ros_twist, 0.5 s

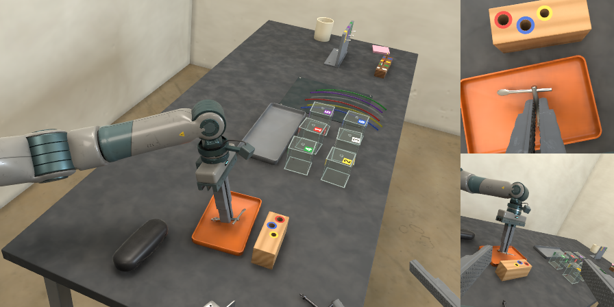R 531 -498 232, 60 80 -7, 77 -56 31, 128. L 715 -120 36, 5 -24 -97, -98 -21 0, 7. Camera -4 -499 791, 72 39 -58, 53 -85 9

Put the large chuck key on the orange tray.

right_twist: {linear: {x: 0.000, y: 0.000, z: 0.000}, angular: {x: 0.00, y: 0.00, z: 0.00}}
right_gripper: {position: 0.128}
left_twist: {linear: {x: 0.001, y: -0.006, z: -0.023}, angular: {x: -0.04, y: 0.00, z: 0.00}}
left_gripper: {position: 0.004}
